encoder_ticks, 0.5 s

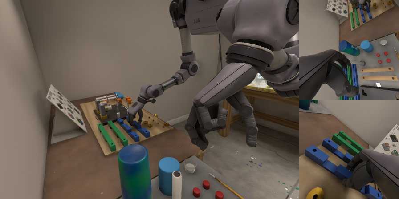R joints -18 -1 93 0 -38 -1, 356 -263 38, 0 0 -100, 100 1 0, 21, tips 15 27 125, 22 63 126, 5 63 126, -11 40 66, -27 38 59. L joints 9 20 119 31 -103 -49, 450 343 298, 4 38 -93, -52 80 30, 65, tips 15 -7 125, 24 -86 125, 5 -87 125, -11 -40 66, -27 -37 60. Torso joints 796. Base. Camera 686 470 466, -48 -81 -32, -85 53 -5
1840,2036,3111,2042,1614,2040,21,15,27,125,22,63,126,5,63,126,-11,40,66,-27,38,59,2145,2278,3398,2400,878,1489,65,15,-7,125,24,-86,125,5,-87,125,-11,-40,66,-27,-37,60,796,0,0,2048

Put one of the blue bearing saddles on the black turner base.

1840,2036,3108,2042,1617,2040,3,19,61,111,21,47,120,5,49,119,-11,40,61,-27,38,56,2145,2278,3398,2401,878,1489,65,15,-7,124,24,-86,126,5,-88,125,-11,-40,65,-27,-37,60,796,0,0,2048
